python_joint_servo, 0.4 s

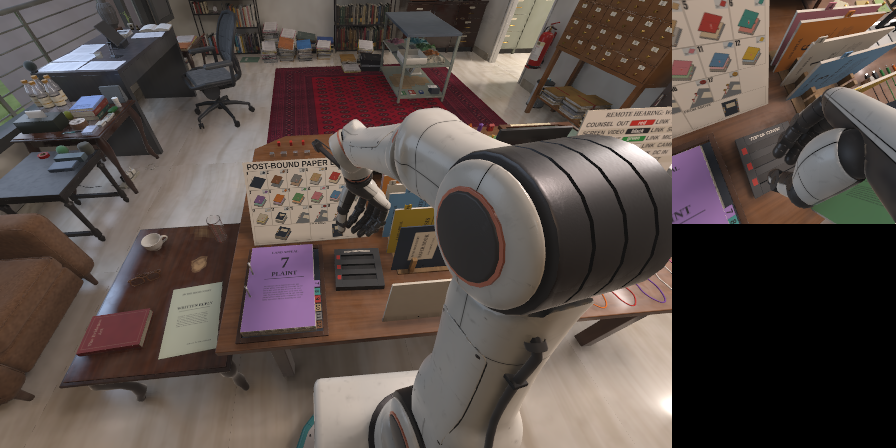R joints -10 6 114 -31 60 57, 552 77 215, -17 34 -93, 56 -74 -37, 17, tips 21 48 176, 30 85 177, 6 87 177, -18 87 173, -39 89 155. Torso joints 504. Base. Camera 20 151 802, 68 -5 -73, -8 -100 0
arm.servo_j([-0.169, 0.099, 1.988, -0.548, 1.052, 0.995])
arm.gripper.move(0.017)
arm.move_thumb(0.021, 0.048, 0.176)
arm.move_index(0.030, 0.085, 0.177)
arm.move_middle(0.006, 0.087, 0.177)
arm.move_ring(-0.018, 0.087, 0.173)
arm.move_little(-0.039, 0.089, 0.155)
torso.move(0.504)
base.move(0.000, 0.000, 0.000)

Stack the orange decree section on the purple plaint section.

arm.servo_j([-0.025, 0.096, 1.919, -0.586, 0.834, 0.624])
arm.gripper.move(0.010)
arm.move_thumb(0.022, 0.051, 0.175)
arm.move_index(0.030, 0.084, 0.177)
arm.move_ring(-0.018, 0.085, 0.173)
arm.move_little(-0.039, 0.088, 0.155)
